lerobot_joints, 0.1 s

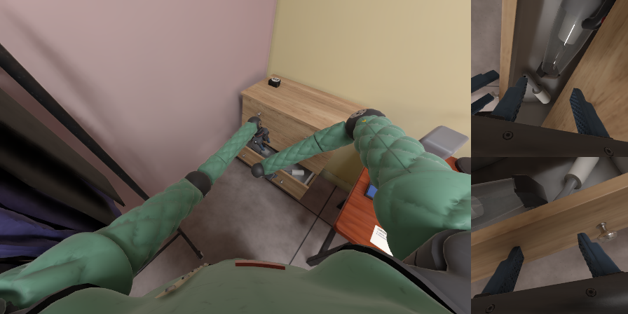R joints 74 34 -131 95 -145 79 -28, 700 -325 360, 37 -58 -73, -85 -52 -2, 73. L joints 45 -12 -44 50 45 -75 -100, 847 -306 470, -4 -45 -89, 67 -67 31, 58. Torso joints 490. Camera 138 -14 1244, 63 -8 -77, -12 -99 0
{"right_j1.pos": 74.1, "right_j2.pos": 33.9, "right_j3.pos": -130.8, "right_j4.pos": 95.0, "right_j5.pos": -145.4, "right_j6.pos": 79.4, "right_j7.pos": -28.4, "right_grip.pos": 67, "left_j1.pos": 45.2, "left_j2.pos": -11.8, "left_j3.pos": -44.4, "left_j4.pos": 49.8, "left_j5.pos": 45.3, "left_j6.pos": -74.9, "left_j7.pos": -100.1, "left_grip.pos": 53, "t1.pos": 489.9}

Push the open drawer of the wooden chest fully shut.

{"right_j1.pos": 74.6, "right_j2.pos": 35.2, "right_j3.pos": -130.8, "right_j4.pos": 92.0, "right_j5.pos": -145.3, "right_j6.pos": 76.4, "right_j7.pos": -30.7, "right_grip.pos": 67, "left_j1.pos": 45.2, "left_j2.pos": -11.8, "left_j3.pos": -44.4, "left_j4.pos": 49.7, "left_j5.pos": 45.3, "left_j6.pos": -74.9, "left_j7.pos": -100.2, "left_grip.pos": 53, "t1.pos": 489.7}
